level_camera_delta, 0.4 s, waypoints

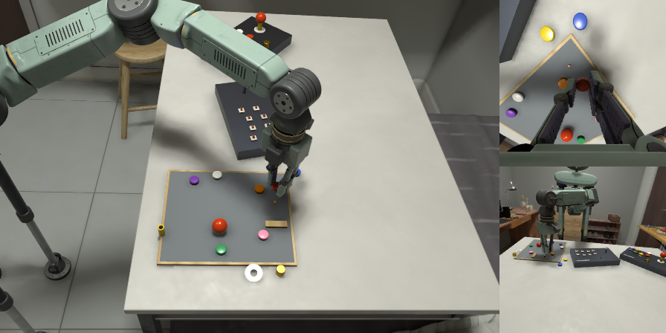R 113 730 584, 0 100 0, 79 0 -61, 20. Camera 789, 5 76 65, 100 -7 0

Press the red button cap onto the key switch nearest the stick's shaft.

R494494532500552500491
